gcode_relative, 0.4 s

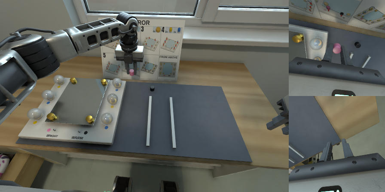R 301 -385 155, 0 0 -100, -30 -95 0, 30. L 565 101 115, 0 0 -100, -2 -100 0, 23. Base. Head 5 52. Camera 115 6 508, 61 5 -79, 8 -100 0

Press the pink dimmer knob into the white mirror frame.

T2 G91 G1 X-66.5 Y65.3 Z8.1 A0.1 B-0.4 C-1.6 S0.2
